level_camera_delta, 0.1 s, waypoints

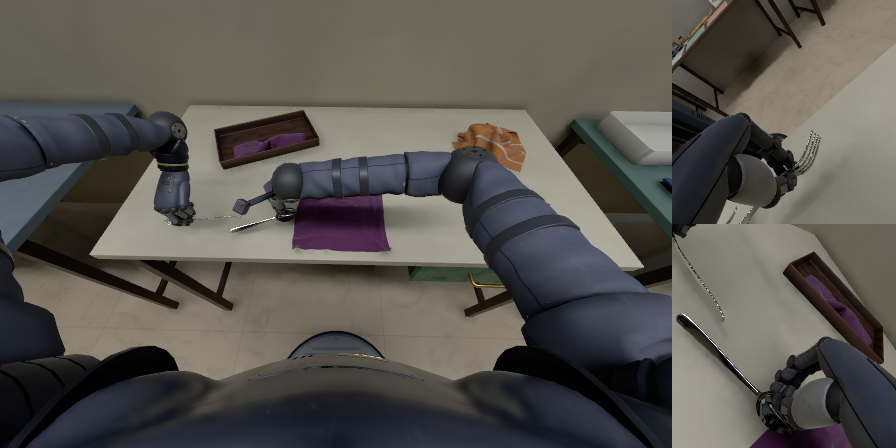R -155 514 376, 0 100 -1, -54 1 84, 0, tips 15 43 123, 24 54 125, 6 55 125, -10 43 56, -22 41 51. L -402 500 342, 0 100 0, 14 0 99, 0, tips 14 -39 124, 23 -51 125, 5 -53 125, -10 -43 56, -22 -42 51. Base. Head 0 57. Camera 1402, 0 84 54, 100 0 0

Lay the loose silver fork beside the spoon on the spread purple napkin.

R517501500501499500500t502513495i498494498m499494497r500500500l501499501 L506500500t501482493i498511495m500508496r500500500l500500500 B500500500 E502499
